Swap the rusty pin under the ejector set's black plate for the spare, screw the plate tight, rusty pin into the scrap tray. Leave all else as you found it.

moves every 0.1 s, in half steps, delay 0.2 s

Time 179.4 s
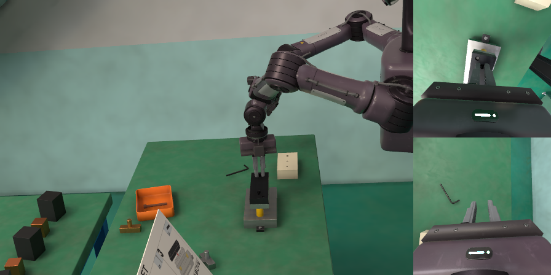C524 R517729788446581523500472596026e620652802 L519741705500600500600500493009e538634642

L500498500501610498500
L500498500501602498510
L500498500502562501506
L500498500502522501500
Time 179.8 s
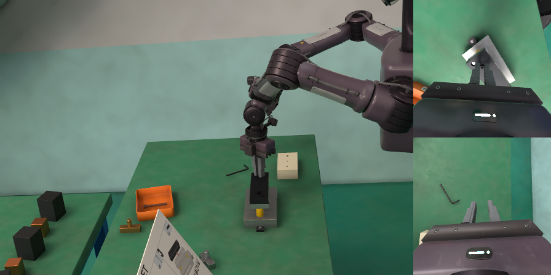C524 R517729789446581523500472596026e620652802 L519741705501600500561499421009e539632643

hold
L501498498
hold
hold
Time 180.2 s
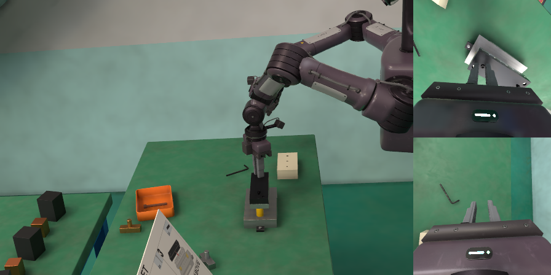C524 R517729789446581523500472596026e621652802 L519741705500600500537500407015e541630644

hold
hold
L501500498500454500500
L501500498500406500500
L502500497500392500500
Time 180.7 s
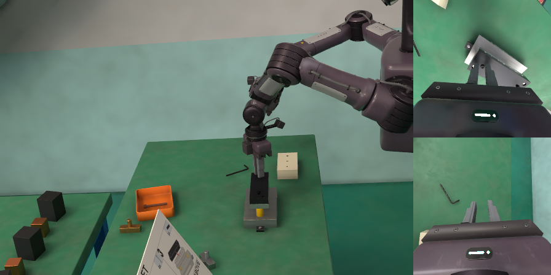C524 R517729789446581523500472596026e621652802 L519741705500600500542500409015e541630644

L502498497500394500500
L502498497500394500500
L502498497500392500500
L502500497500392500500
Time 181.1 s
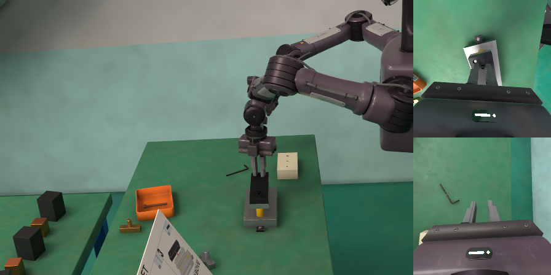C524 R517729789446581523500472596026e621652802 L519741705500600500595500469015e537636640

L502500497500392500500
L501500498500392500500
L499498497500392500500
L502498497500392500500e498512503
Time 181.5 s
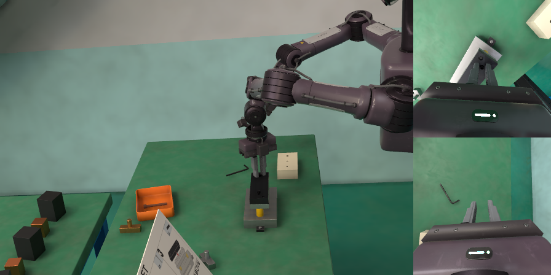C524 R517729789446581523500472596026e621652802 L519741705500600500587500550015e535643637

L502498497500392500500e500502507
L502498497500392500500e500502507
L502500497500392500500e500504507
L501500498500392500500e502500508
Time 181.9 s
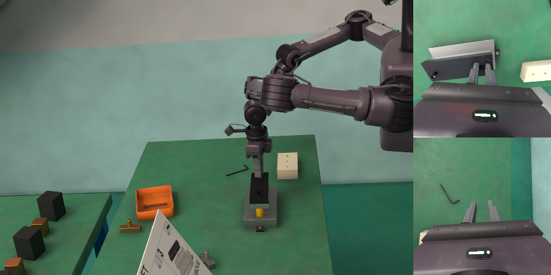C524 R517729789446581523500472596026e621652802 L519741705500600500521500598015e534646636

L501498498500392500500
L502498497500392500500e500502507
L502500497500392500500e502496508
L502498497500392500500e502496508
